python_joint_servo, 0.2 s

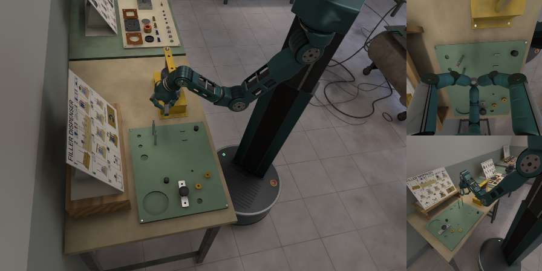R joints 54 28 96 -15 -86 -159, 347 -416 954, 0 0 -100, -20 98 0, 16, tips 0 -17 136, 14 8 136, -14 8 137. Torso joints 721. Base. Camera 1084 73 1974, -56 -22 -80, -51 85 13
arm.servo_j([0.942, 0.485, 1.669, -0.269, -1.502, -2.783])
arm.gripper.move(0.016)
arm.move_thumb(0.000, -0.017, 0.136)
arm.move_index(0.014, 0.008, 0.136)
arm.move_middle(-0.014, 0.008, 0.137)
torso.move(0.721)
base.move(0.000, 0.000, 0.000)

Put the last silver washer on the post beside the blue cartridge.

arm.servo_j([1.037, 0.501, 1.760, -0.274, -1.611, -2.818])
arm.gripper.move(0.001)
arm.move_thumb(0.000, -0.014, 0.134)
arm.move_index(0.010, 0.005, 0.133)
arm.move_middle(-0.009, 0.005, 0.134)
